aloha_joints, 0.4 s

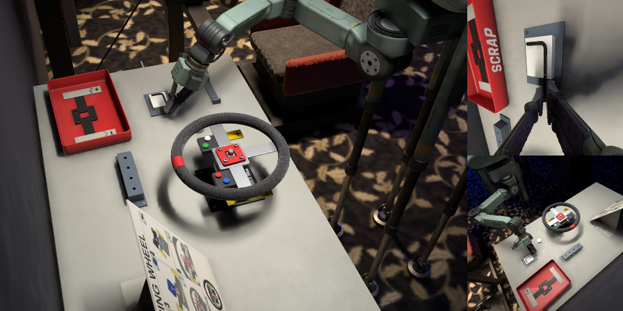R joints 74 91 -83 111 -105 73 130, 787 -147 877, 50 0 -87, -87 1 -50, 4. Torso joints 618. Base. Camera 1033 967 1844, -26 -65 -71, -94 33 4
[1.291, 1.586, -1.442, 1.940, -1.834, 1.271, 2.260, 0.03, 0.618, 0.000, 0.000, 0.000]

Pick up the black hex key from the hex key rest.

[1.278, 1.661, -1.365, 1.918, -1.740, 1.321, 2.113, 0.00, 0.618, 0.000, 0.000, 0.000]
